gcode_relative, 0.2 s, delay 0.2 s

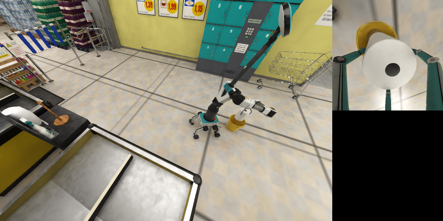R 583 -24 508, 25 10 -96, 90 33 27, 137, tips 0 -76 201, 63 39 201, -63 39 201. Base. Camera -863 -1077 1980, 6 64 -77, 100 -10 0

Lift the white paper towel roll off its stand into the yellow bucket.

G91 G1 X-1.2 Y-1.0 Z-34.3 A0.3 B0.0 C0.0 S122.0
M100 (thumb) 0.0 -1.0 0.0
